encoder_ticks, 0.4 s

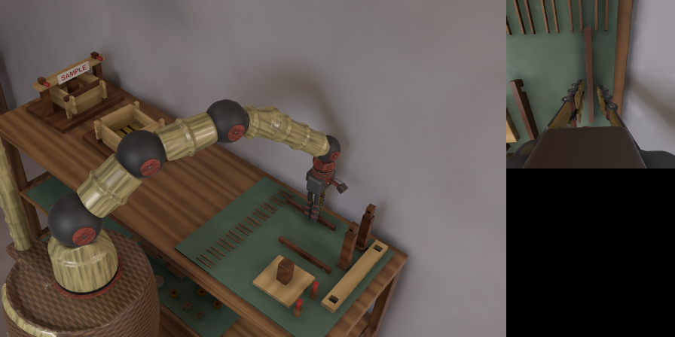R joints 20 52 22 53 1 53 -110, 750 -254 840, 0 1 -100, 100 0 0, 27. Torso joints 249. Base. Camera -428 -868 2161, 60 45 -66, 64 -77 5
2272,2641,2297,2654,2055,2646,792,27,249,0,0,2048

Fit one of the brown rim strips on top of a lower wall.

2271,2641,2298,2654,2051,2642,796,7,249,0,0,2048
